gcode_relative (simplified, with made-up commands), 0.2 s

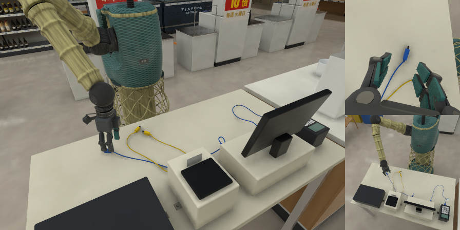R 674 -310 870, -6 -7 -100, -87 50 2, 61. Base. Camera 1350 -311 1444, -75 32 -58, 41 91 -3

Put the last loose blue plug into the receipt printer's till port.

G91 G1 X-0.6 Y2.2 Z-23.1 A-0.2 B0.0 C0.4 S36.8
